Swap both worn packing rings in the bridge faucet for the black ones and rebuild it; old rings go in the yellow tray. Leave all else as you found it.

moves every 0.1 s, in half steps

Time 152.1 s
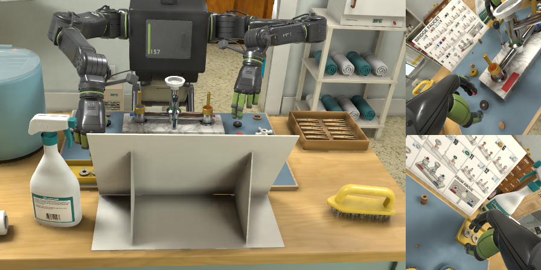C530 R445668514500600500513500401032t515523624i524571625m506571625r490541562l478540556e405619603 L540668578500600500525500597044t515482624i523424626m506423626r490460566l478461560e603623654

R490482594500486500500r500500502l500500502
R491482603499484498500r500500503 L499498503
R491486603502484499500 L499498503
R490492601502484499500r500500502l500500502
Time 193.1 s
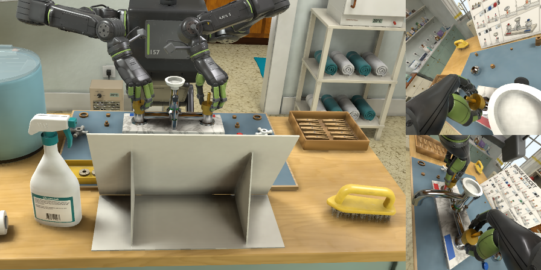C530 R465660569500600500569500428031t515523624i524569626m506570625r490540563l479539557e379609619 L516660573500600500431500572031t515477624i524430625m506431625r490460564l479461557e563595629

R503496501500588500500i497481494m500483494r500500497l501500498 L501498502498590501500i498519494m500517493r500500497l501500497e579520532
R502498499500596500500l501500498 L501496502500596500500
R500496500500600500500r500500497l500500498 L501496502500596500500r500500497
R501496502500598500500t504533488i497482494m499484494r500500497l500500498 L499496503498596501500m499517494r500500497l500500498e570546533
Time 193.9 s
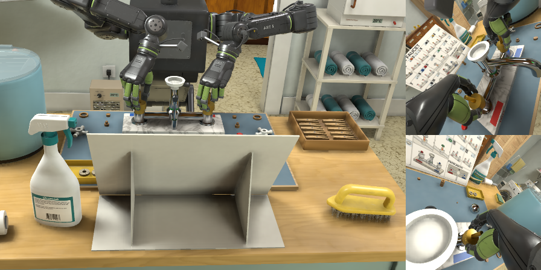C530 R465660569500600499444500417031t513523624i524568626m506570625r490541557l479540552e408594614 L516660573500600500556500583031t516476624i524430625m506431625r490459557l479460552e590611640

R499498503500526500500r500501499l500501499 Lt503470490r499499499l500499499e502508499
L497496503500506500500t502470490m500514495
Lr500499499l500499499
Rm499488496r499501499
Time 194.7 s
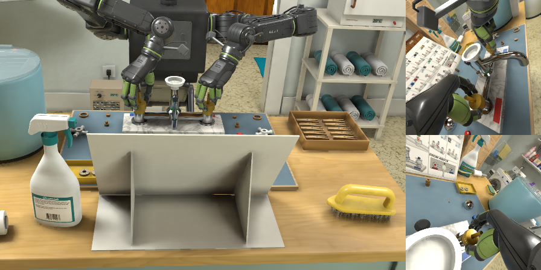C530 R465660569500600499433499426034t513521625i524569626m506571626r490542556l478541551e411594613 L516660573500600500567500574034t516478624i524429626m506430626r490458556l478459551e590613640

R501498502500446500500t501496500i500504500m500504500e455500509 L499498503500446500500t500504500i500496500m500496500r500501501
R497498503500420500500t501496500i500504500m500504500 L498498505500420500500m500497500
R495498504500410500500t500497500 L497498503500410500500i500498500m500498500
R497500503500406500500i500502500m500501500r500500502l500499501 L496500501500406500500
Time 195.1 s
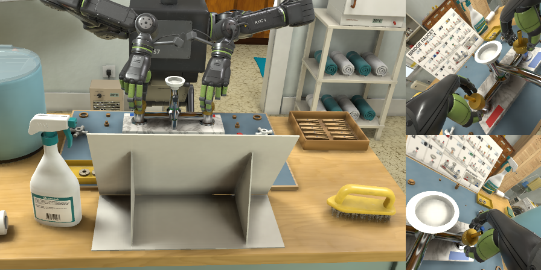C530 R465660569499600500477500403041t514518624i524573626m507575626r491541556l478541551e398596616 L516660574500600500523500597040t516481624i524425626m506426626r490459557l478459551e586604640

R498498501500404500500t500501500m500499500r500499504l501498503 L497500499500402500500t500501500m500499500l500501501e430450469
R498498501500402500500t501502500r499501505l501498505 L500498500500400500500t499500500i500501500r500500502l500501504
R499498503500404500500r499499506e436546516 L501498502502402499500r500501506l500501503
R499498503499408498500 L501500502502408499500t499499500m501500500r500501505l501501506
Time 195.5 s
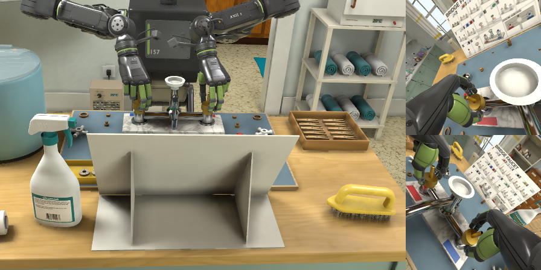C530 R465660570499600500547500412040t515519624i524574626m507574626r490541561l479539556e382605619 L516660573499600500453500588041t515482624i524426626m506426626r490459559l478460554e571596633

R501498502499420498500i499500500r500498503l500500502 L501498502502418499500l500500503e422482470
R500498500499450498500r500500502 L501498502500450500500t500499500r500500502l500500503
Rr500500502l500500502 L501498502500482500500r500500502l500500502
R503498503l500500502 Lr500500502
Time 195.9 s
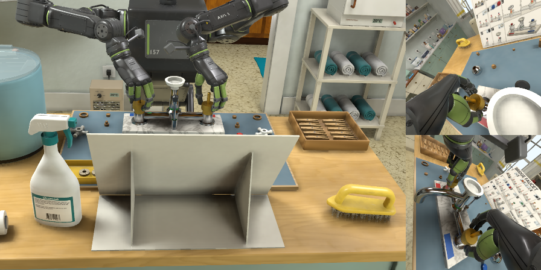C530 R465660569500600499577499436040t515519624i523574626m507574626r490540565l479539558e378611619 L516660573499600500423500564040t515481624i524426626m507426626r490460564l478460558e560593629

Lr500500502
Lr500500502l501500501
hold
R501498502500496500500t500505500i500494500m500494500 L501498502500496500500t500495500i500505500m500506500l501501501
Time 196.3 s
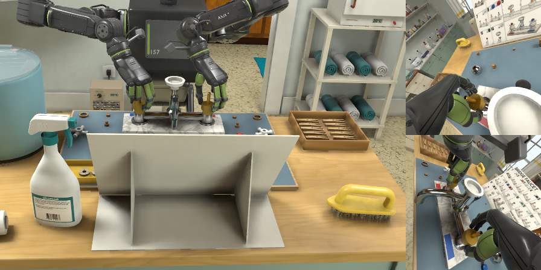C530 R465660569500600499577499436040t515519624i523574626m506574626r490540566l478539559e378611619 L516660573499600500423500564040t515481624i524426626m507426626r490460566l479460559e560593629

R501498502500490500500 L501498502500490500500
R501498502500488500500t500505500i500493500m500494500 L501498502500488500500i500505500m500506500
R501498502501490502500t500506499i500496499m500497499 L501500502500490500500t500495499i500503499m500504498
R501498504501512502500t501520495i499490497m499491496r500501498l501500498 L501500504500512500500t502481495i499509497m499510496r500500498l500500498
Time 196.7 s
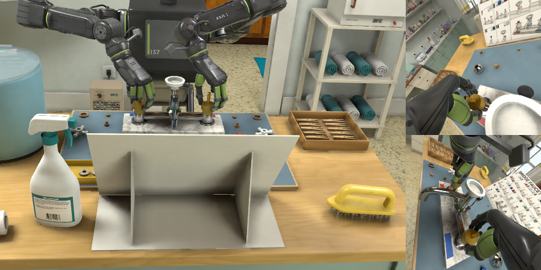C530 R465660569500600500581500441034t515521625i524570626m506570626r490540566l478539559e378613618 L516660573500600500419500559034t514479624i524430625m507429626r490460566l479461560e559593628

R501498504500548500500t503532489i498484495m499486494r500500497 L501498504500548500500t504468490i498515496m499515494r500500497l500500497
R501498504500574500500t504535487i498482494m499484493l501501497e522452507 L501498504500574500500t504465487i498516495m499517493l501500497
R503498503500588500500t505535487i498480494m500483494r500500497 L501498504500588500500i498517495m499518493r500500497l501500497e574516532
R503496501500594500500r500500497l501500498 L501498504498594501500r500500497
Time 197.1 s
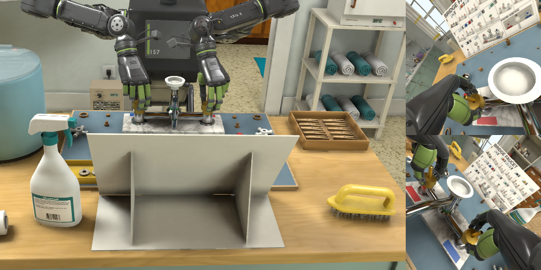C530 R465660569500600500537500407030t514524624i525570625m506569625r490540562l479540556e382604619 L516660573500600501463499593030t517476624i524431625m505430625r490460562l479461556e570596632

R503496501500596500500i497480494l500500498 L501498502498596501500l500500497
R503498501500598500500t506533488r500500497l500500498 L503496501500598500500t501467488r500500497e573544534
R503498501500598500500t506531489i497483495m499485494l500500498 L503496501500598500500
R503498501500592500500t506529491i497484496m499486495r500501497l500501498e592472483 L501496502498592501500m501518493r500499497l500499498
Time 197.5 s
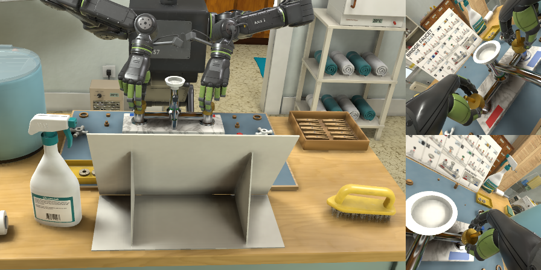C530 R465660569500600500467500405030t513523624i525569625m506569625r490540559l479540553e398596616 L516660573501600501533499594030t517476624i524431625m505430625r490460559l479461554e585604639

R503498501500586500500t506528491i497485496m499487495l500501498 L500496500499586503500
R503498501500566500500t506527492m500488496r500501498 L500496500499564503500t500468488
R503498501501532502500t506526492i498485496r500501498l500501499 L500496500499532503500
R501498502500508500500i498486496l500501499 Lt500469489m499517494r499499499l500499499
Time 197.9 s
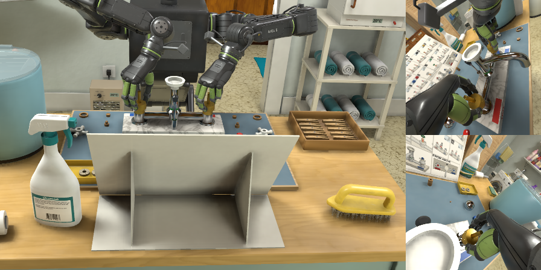C530 R465660569499600499435499424031t513523624i524569626m506569625r490541557l478541552e411593614 L516661573500600500565500576030t516476624i524431625m506430625r490459557l479460552e590612640

Rt506525492r499501499
Rr499502499
R503498501502502499500t502513497i499493498m500494498r500501500 L500496500500504500500t500484496i499508498m501509497
R503498501502508499500t499500500i501500500m500500501r501499500 L500496500500510500500t501500500i501500500m501500500r501501501l500501501
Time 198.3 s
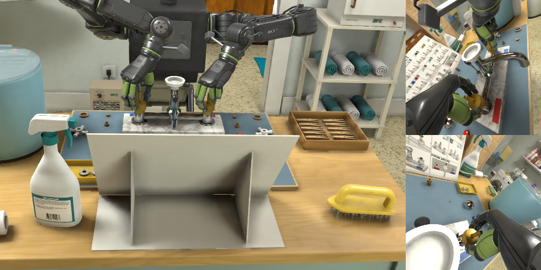C530 R464660569500600499434499425032t514523624i524570626m506569625r490543556l478542551e411593614 L516660573500600500567500575031t516477624i524431625m506430625r490459557l478459551e590613640

R503498501500492500500t500498500i500502500m500502500 L500496500500492500500t500502500i500498500m501498500e497486503
R503498501500454500500t500496500i500504500m500504500r500499500 L501498502500454500500t500503500i500496500m500496500
R501498502502424499500t501496500i500505500m500504499 L499498504500424500500t499503500i499496500m500496500
R497498503502410499500 L497498503500410500500m500498500
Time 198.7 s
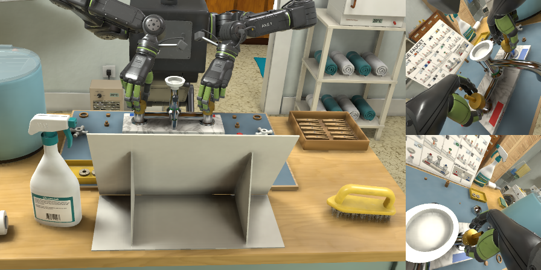C530 R465660569500600500466500406040t514518624i524574626m506574625r490541556l478542551e404594615 L516660573499600500535500594039t516480624i525426625m506426626r491460558l478460552e588607641

R497498503500406500500t501499500i500501500r500499502l500499502e414524519 L496498501500406500500
R497498503500404500500t501501500r500499504l501498503 L496498501500404500500i500501500r499500503l501500502
R499498503500402500500r500499507l501498505 L499498503502400499500t499500500i500501500r499500504l501502503e418452465
R499500503499402498500m500499500l500499503 L500498500502402499500r500501504l501501505
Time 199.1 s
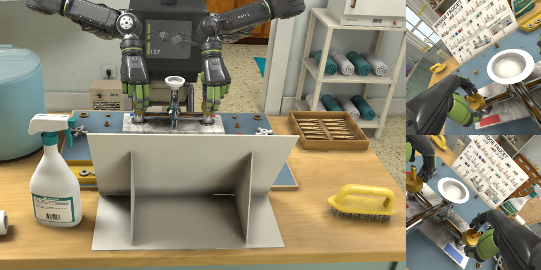C530 R465660570499600500536500407041t514519624i524575626m506575625r490540561l479540555e386601618 L516660573499600500465500594040t516481624i524427625m506425626r490460561l479461555e576597635

R498498501499408498500t501501500 L498500501501408497500t499499500i499500500r500499504
R500498500499416498500r500500502l500500502 L499500503501414497500r500499503l500500502e419482467
R501498502499442498500i500499500r500500502 L501500504500442500500r500499503l500500502
R501498502 L501498504500476500500r500500502
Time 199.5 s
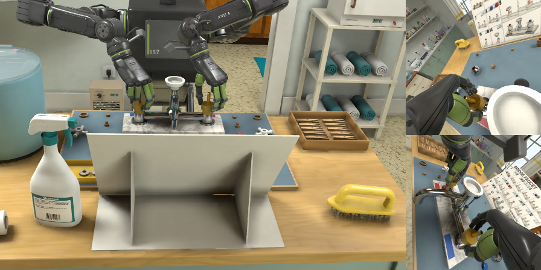C530 R465660569500600499576500434040t515519624i524574626m506574625r490540564l478539557e378610619 L516660573500600499425500566040t515481624i523427625m506425626r490459564l479461558e561593629

Rr500500502l500500502
hold
Ll500500501
Rl501500501
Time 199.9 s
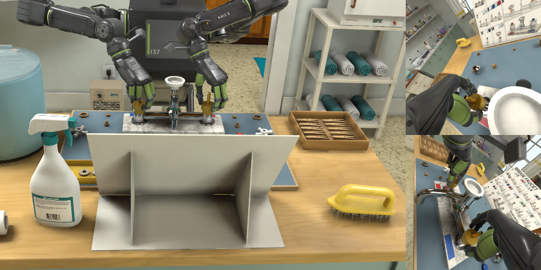C530 R465660569500600499577499436039t515519624i524574626m506574625r490540566l478539559e378611619 L516660573500600500423500564039t515481624i523427625m506425626r490459565l479461559e560593629

R501498502500498500500t500505500i500494500m500495500 L501498502500498500500t500495500i500504500m500506500r500500501
R501498502500490500500 L501498502500492500500
R501498502501486502500i500494500m500495500 L501498502500488500500t500499500i500504500m500506500
R501498502501488502500t500504499i499497499m500498499 L501498502500488500500t500497499i500501500m500502499
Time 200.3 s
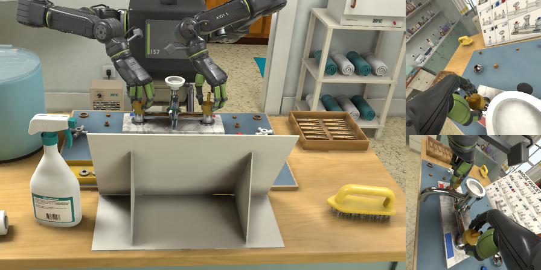C530 R465660569500600500581500441034t516521625i524570626m506570626r490540566l479539559e378612619 L516660573500600500419500559035t514480625i524430625m506430626r490459566l479461560e559593628

R501498502500506500500t500518496i498491497m500492497r500501498l500500498 L501498502500504500500t502483496i499507498m500508497r500500498l500499498
R501498502500542500500t502531490i498485495m500487494r500500497 L501498502500540500500t504469490i499513496m499514494r500500497l501500497
R501498502500570500500t503536487i498482495m499484494l500500497e520450508 L501498502500570500500t505464487i498516495m499517493l501499497e562506525
R501496502500584500500t503534488r500500497 L501498502498586501500r500500497l501499497
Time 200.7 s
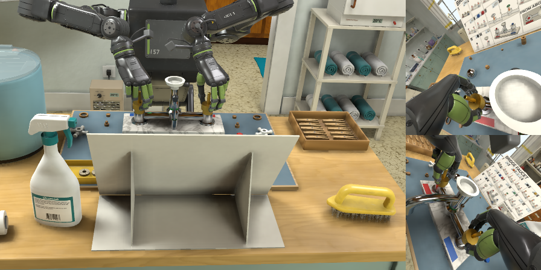C530 R465660570500600500557500418031t515524624i525569625m506570625r491540564l479539557e380607620 L516661573500600500444500583031t515477624i523430625m506431625r490459563l479461557e565594631

R501496502500592500500i497482495m499483494r500500497l501500498 L501496502498592501500i498517496r500500497
R502498499500596500500t503534487l501501498 L501496502500594500500t503466488l500500498e580534536
R500498500500596500500t503533488r500500497l501501498 L501498502500596500500i499517495r500500497l500500498
R501496502500598500500 L499498503500596500500
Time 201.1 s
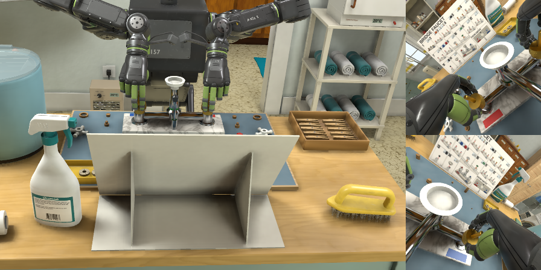C530 R465660569500600500490500401030t515523624i524568625m506569625r491540560l479540554e393597617 L516661573500600500511500599031t516476624i524430625m506431625r490459560l479460554e582601638

R501498502500594500500t504531489i498484495m500485494r499500497l500500498e592468483 L499496503498592501500t502467488i498517495r500500497l500499498e550546521
R499498503500586500500t504530490m500485495l499500498 L499496503498586501500
R499498503500574500500t504529491i498486496m500486495r499501498 L496496501498574501500
R499498503500544500500t504528491r500501498l500501498 L498496501498544501500t502468489r499499498l500499498
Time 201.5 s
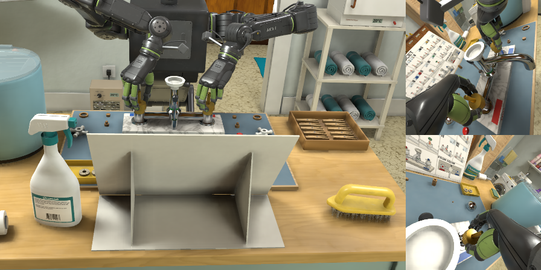C530 R465660569500600500440500420031t514523624i525568625m506570625r490540558l478540552e410593614 L516661573500600500560500580031t515476624i524430625m506431625r490459558l479459553e590610640

Ri497487496
Rt505527491m499486495r500501499l500501499
Ri498487496r500502499 Lm500515494r500498499
Ri498486496
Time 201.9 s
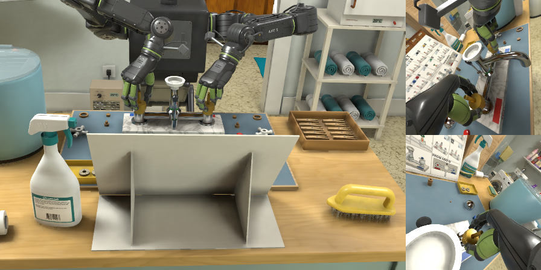C530 R465660569499600500435499424031t515523624i524569625m505570625r490541556l478541551e412593614 L516661573499600500565501576031t515476624i524430625m506431625r490458556l478458551e590612640

Rt504529491i498485496
R499496503 L497494503
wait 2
R499496503499506498500t502519495i499490497m500490497 L497494503500508500500t501479494i499511497m500510497
Rt500505499i500498499m500498499 L497494503500506500500t500495499i500503499m500502499
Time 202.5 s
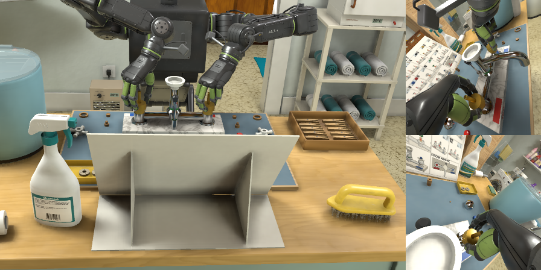C530 R465660569500600500434500425031t515523624i524569626m505570625r490543556l478542551e412592614 L516661573500600500566500575031t515477624i524430625m506431625r490457556l478458551e590612640

R499496503500474500500t500499500i500502500m500501500 L497494503500474500500t500501500i500498500m500499500
R499496503500438500500t500497500i500504500m500504500 L497496503500438500500t500503500i500496500m500497500
R497498503500418500500t500496500i500504500m500504500 L497496503502418499500t501503500i500496500m500497500
R495498504500408500500e415520518 L497498503502408499500i500497500
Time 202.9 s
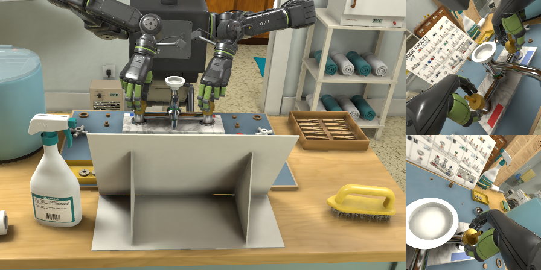C530 R465660569499600500473500404039t515520624i524573625m505574625r490543556l478542551e402594616 L516660574499600500527500596039t515480624i524426625m506427626r490457556l478458551e587606640

R496500501500404500500m500501500 L498500501499404498500i499500500m500499499
R498498501500402500500t500499500m500499500r500498502l500499501 L500500500499400498500i500501500
R499500503500402500500t500501500m501499500r500498506l500499503 L501500502502400499500t500501500i500501500r500501502l500501501e417460463
R499500503499406498500t500501500r500500505 L501500502502404499500t499500500r500502506l501502505
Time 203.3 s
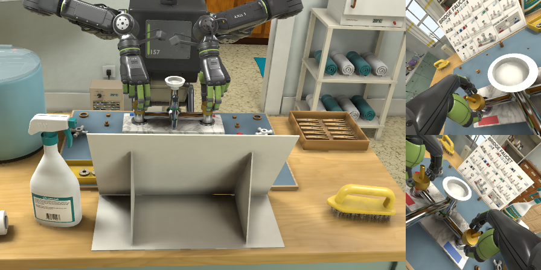C530 R465660570499600500544501410040t515519624i524574625m506574625r490541560l478541553e385602619 L515660573499600500457500590040t515481624i524426625m506426625r490458557l478459551e573597634

R498498501499412498500r500499504l501499506 L501500502501410497500
R500498500499428498500r500500502l501500503 L501500502501426497500t500499500r500501503l500501503
R501498502499460498500r500500502l500500503 L503500503500460500500r500500502l500500502e461492486
Rr500500502l500500502 L503500503500488500500r500500502l500500502
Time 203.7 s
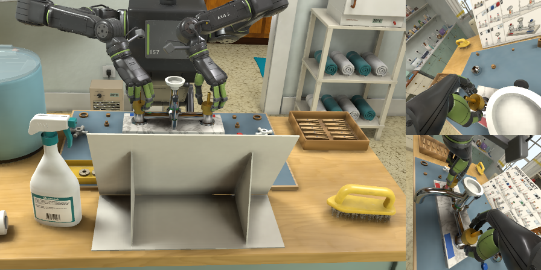C530 R464660569500600499576500435039t515519624i524574625m506574625r490541563l478540557e378611619 L515660573500600500424500565039t515481624i524426625m506426625r490459561l478461556e561594628

R503496503500498500500r500500502
Rr500500502 Lr500500502l500500502
Rr500500502 Lr500500502
Rl501499501 Lr500500502l500500502
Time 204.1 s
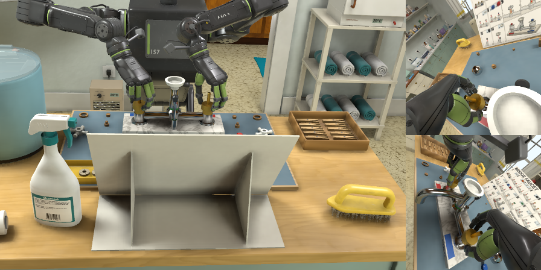C530 R465660569500600499577500436039t515519624i524574625m506574625r490541565l478540559e378611619 L515660573500600500423500564039t515480624i524426625m506426625r490459564l478461558e560593628

hold
L503500503r500501501l501500501
hold
L503500501
hold
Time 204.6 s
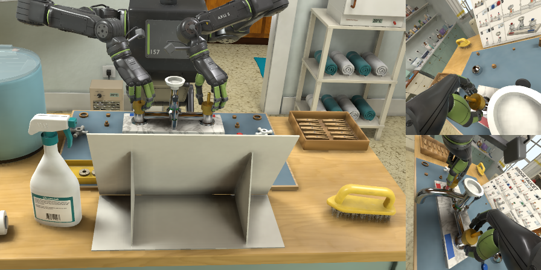C530 R465660569500600499577500436039t515519624i524574625m506574625r490540566l479539560e378611619 L516660573500600500423500564039t515480624i524426625m506426625r490460566l479461559e560593628

hold
R501498502500494500500t500504500i500496500m500496500 L501498502500492500500t500497500i500503500m500502500
R501498504500488500500t500505500i500495500m500495500 L501498504500486500500t500495500i500504500m500504500
R501498502500488500500t500505500i500495500m500495500 L501498502500488500500i500504500
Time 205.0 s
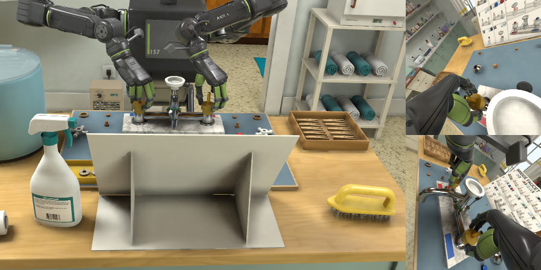C530 R465660570500600499580500439035t515522624i524572626m506572626r490540566l479539560e378612619 L516660573500600500420500560036t515479624i524428625m506428625r490460566l479461559e559594628

R501498502500496500500t500505499i499497499m500497499 L501498502500498500500t500501500i500499500m500504501
R501498504500530500500t501518496i498491498m500491497r500500498l500501498 L501498502500530500500t501493499i499503500m500502500
R501498504500564500500t503531489i498485495m500486494r500500497l500500497 L501498502500564500500t502479495i499509498m500508497r500499498l500500498
R503498503500582500500t504534487i498482495m499484493 L503498503500582500500t503472492i499513497m500511495r500500497e572514530
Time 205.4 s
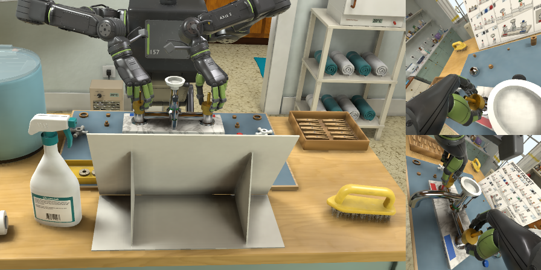C530 R465660570500600500566500425032t514524624i524571625m506570625r490541564l479540558e379608620 L515660573500600500434500575033t516477624i523430625m506429625r490460565l479461559e564594630

R503498501500590500500t505534487i498481494m499482493r500500497l501500498 L503498503498590501500t501472491i499513496m500512495l501500497
R503496501500596500500r500500497l501501498 L503496503498596501500t501470490i498514496m500514495r500500497
R503496501500600500500m500483494l501501498 L503496501500600500500t501467488i498516495m499515494r500500497l501499498e581540538
R503498501501600502500i497481495r500500497l500500498 L503496501500600500500t501468488m499516494l500500498
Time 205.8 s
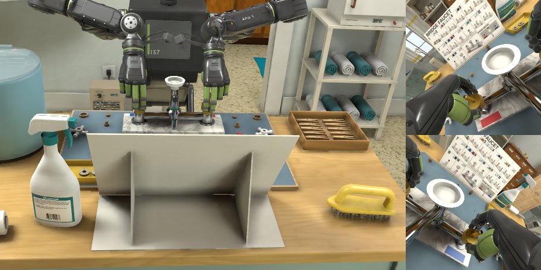C530 R465660570501600500502500400030t513524624i524570625m506569625r491540561l479540555e391599617 L516661573500600501498499600031t517476624i524431625m506430625r490460562l479460556e581601637

R503496501501594502500l500500498e593464481 L503496501498594501500r500500497l500500498
R502498499500588500500 L503496501499588503500l500500498
R500498500500578500500t506533488i498482495m500484494r499501497l500501498 L502496499499578503500
R501498502501550502500t507532488i498483495m500485494 L500496500499550503500r500499497l500499498
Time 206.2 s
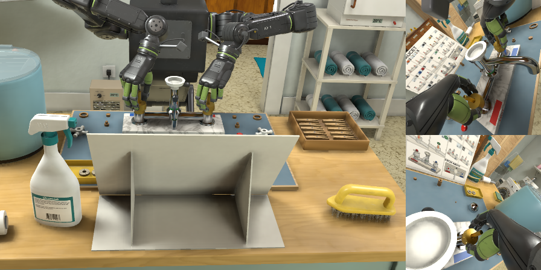C530 R465660569501600500447500415030t513524624i524570625m506569625r491540559l479540553e408594614 L516661574500600501553499585030t517475624i524430625m505430625r490460559l479460554e590611640

Rt507531489i498484495l500501498
R501498502500504500500t507530490m499486495r500501499
Rt507529490i497485496l500501499 Lt500469488r499499499l500499499
Rm500487495r500502499
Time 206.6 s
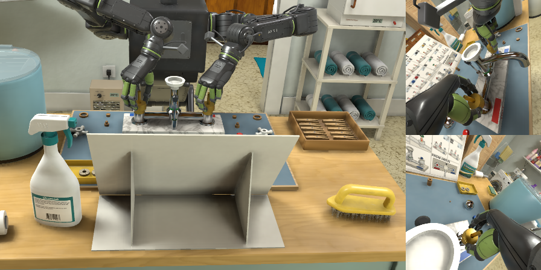C530 R465660569500600499435499424030t514524624i524570625m505569625r490542556l478541551e411594613 L516661574500600500565500576030t517475624i524431625m505430625r490459557l479459552e590612640

Rt505522494i498488497m500490497 L500496500498502501500t500476492i498512497m500512496
R500498500500506500500t501508499i500496499m500497499r499500500 L500496500498506501500t500492498i499504499m500504499r501500500
R500498500500504500500t499499500i501501500m500501500r500499500l500499500 Lt500501500i500499500m500499500l500501501
R500498500500474500500t500497500i501503500m500503500 L500496500502474499500t500503500i500497500m500497500e493476504
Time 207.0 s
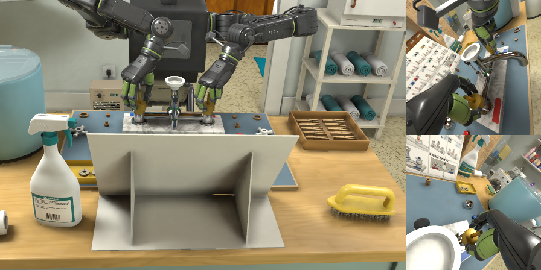C530 R465660569500600499433499426033t513522624i524571625m505570625r490542556l478542551e411594613 L516661573499600500567501574033t517477624i524430625m505429625r491459557l478459552e591613640

R501498502502436499500t500496500i500505500m500505500r500499500 L500496500502438499500t500503500i500497500m500496500
R499498503500416500500 L497498503499416498500i500498500
R497498503500408500500i500501500e415520518 L497498503499408498500t500501500m500501500
R497498503500406500500t501499500i500499500m500499500r500499504l501499503 L497498503500404500500t499502500m500501500r500501502l501500501
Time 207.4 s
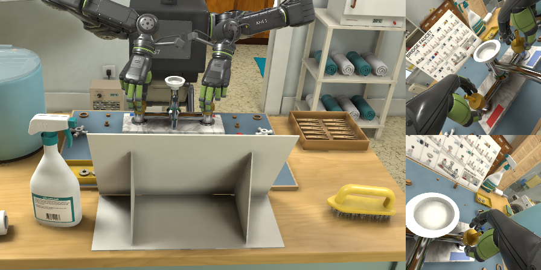C530 R465660569499600500483500402041t513519624i524575625m505575625r490541556l478541551e397596616 L516661573500600500518500598039t517480624i524426625m505426625r491459557l478459552e585603639

R497498503500402500500t501500500m501499500 L499498503500402500500t499501500r500502503e428452468
R499500503500400500500i499499500r500499507l501499506 L498500501500400500500l500500502
R498498501499406498500t501501500i499500500 L498498501502404499500t499500500m501500500r499500505e411466463
R498498501499412498500 L499500503502410499500
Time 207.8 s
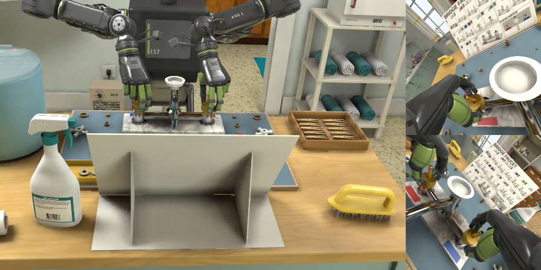C530 R465660570499600500551500414040t514519624i524574625m506574625r490540563l479539556e381606619 L516660573499600500449500586039t516481624i524426625m506427625r491460560l478459554e569595632

R501498502499428498500r500500502l500499502 L501498504501426497500l500500502
R501498502499460498500r500500502l500500502 L501500504502460499500i499500500r500500502
L501498504500488500500r500500502
R503496503 Lr500500502l500500502
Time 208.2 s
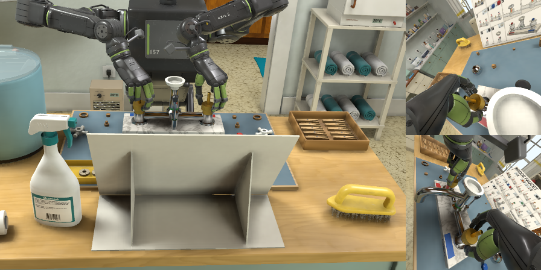C530 R465660569500600499577499436039t515519624i524574625m506574625r490540565l478539559e378612619 L516660573500600500423500564039t516481624i524426625m506427625r490460564l478459556e560593629

Lm500499500r500500502
hold
Rt500504500i500496500m500496500r500500501 Lt499497500i500503500m500503500l501501502
R501500502501494502500t500505500i500495500m500495500 L500500500500494500500t499496500i500504500m500505500
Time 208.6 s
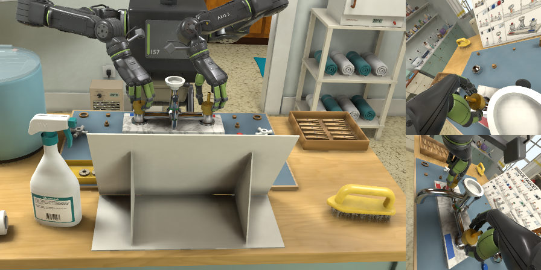C530 R465660569500600499577499436036t515521624i524572625m506572625r490540566l478539559e378611619 L516660573500600500423500564037t515479624i523428625m506428625r490460566l478460558e560593629

R501498502501488502500t500505500i500495500m500495500 L501500502500488500500t500496500i500504500l501501502
R501498502500488500500i500498499m500498499 L501498502500488500500t500501500i500505500m500500501
R501498502500492500500t501517496i499492498m500493497r500501498l501500499 L501498502t501490498i500504499m500504498r500500499l500500499
R501498502500522500500t502530490i498486496m499487495r500500497l501500497e506480504 L501498502500522500500t503477494i499510497m499510496r500500497l500500497e516498509
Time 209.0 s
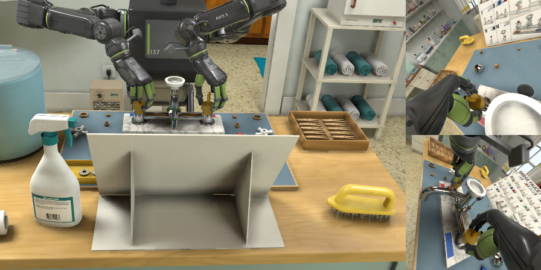C530 R465660569500600500580500440033t515523625i524570625m506570625r490540565l479539559e378613619 L516660573500600500420500560033t514478624i524430625m506430625r490460566l479461559e559593628

R501498502500558500500t503536487i498483496m499484494 L501498504500558500500t503471491i498512496m499513494
R501498502500580500500t503534487i498484495m499484494r500500497 L501498504500580500500t503476493i499511497m500511496r500500497l501500497
R503498501500588500500t503534487i498482495m500482494r500500497l500500498 L503498501500588500500t502476493i499513497m500512496r500500497e579520532
R503498501500592500500l500500498 L501498502500592500500t502472491i499516496m500514495l501499498
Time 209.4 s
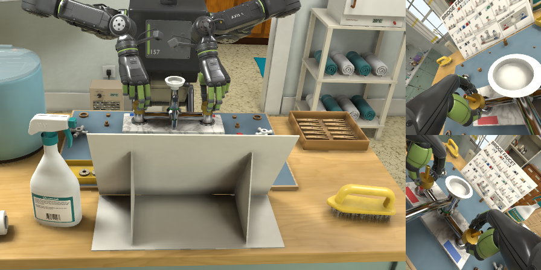C530 R465660570500600500534500406031t515524624i524569625m506570625r490540562l479540556e383603619 L516661573500600500467500594031t516476624i524430625m506431624r490460562l479461556e571596633

R502498499500596500500r500500497l500501498 L501498502498594501500t502468489i498517495m500515495r500500497l500500498
R500498500500598500500e587456483 L501498502499598503500t502467488i497518495m500516494r500500497l500500498e573544534
R501498502500596500500t503533488i497485496m499484494r500501497l500501498 L501496502500596500500l500500498
R501498502500590500500 L499496503500590500500r500499497l500499498
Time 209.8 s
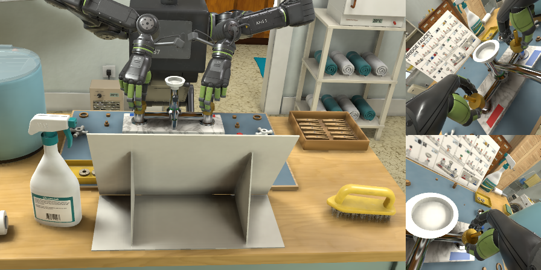C530 R465660569500600500465500406031t514524624i524569625m506570625r490540559l478541553e400594616 L516661573500600500536499593031t515476624i523430625m506430625r490460559l479460553e586604640

R498498501500584500500t504531489i498486496m499485494r500501498l500501498 L498496501498584501500l500499498
R499498503500560500500t504530490m500485495r500501498l500501498 L498496501498558501500
R499498503500528500500m500486495 L499496503498526501500
Rt504529490i498487496r500501499 Lr499498499l500499499
